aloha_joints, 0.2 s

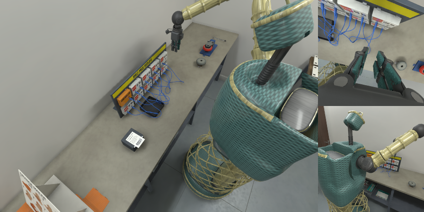R joints 140 36 37 108 -57 -64 36, 712 -212 1160, 4 0 -100, 19 -98 1, 26. Torso joints 710. Base. Camera 14 668 1912, 43 -41 -81, -72 -69 -4
[2.446, 0.626, 0.654, 1.887, -1.000, -1.115, 0.622, 0.23, 0.710, 0.000, 0.000, 0.000]

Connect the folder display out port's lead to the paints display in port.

[2.444, 0.624, 0.655, 1.886, -0.999, -1.115, 0.622, 0.23, 0.710, 0.000, 0.000, 0.016]
